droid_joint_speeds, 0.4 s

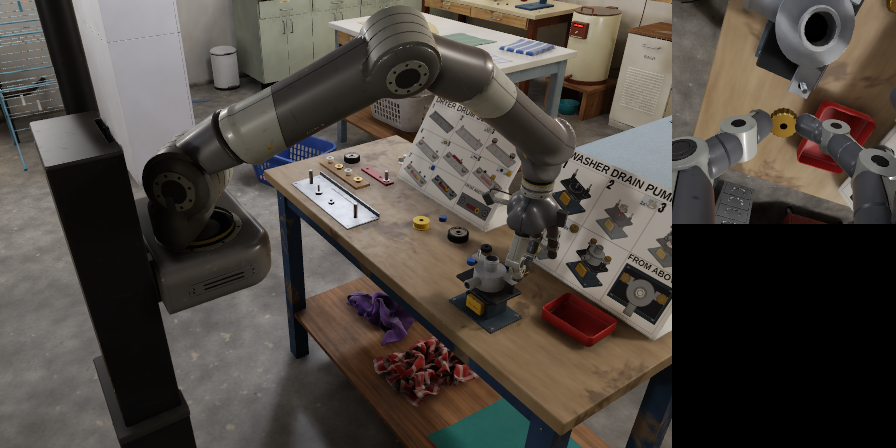R joints 40 55 33 83 -50 62 -36, 663 -204 168, 0 0 -100, 93 38 0, 18, tips 0 -22 175, 30 95 176, 0 19 177, -30 95 177. Torso joints 923. Base. Camera -154 -856 866, 43 74 -51, 86 -51 -2

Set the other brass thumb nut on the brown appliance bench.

[-0.01, 0.10, -0.26, -0.04, 0.22, -0.24, 1.33, 0.98, 0.000, 0.000, 0.000, 0.000, 0.000, 0.000, 0.000, 0.000, 0.000, 0.000, 0.000, 0.000, -0.001, 0.000, 0.000, 0.000]
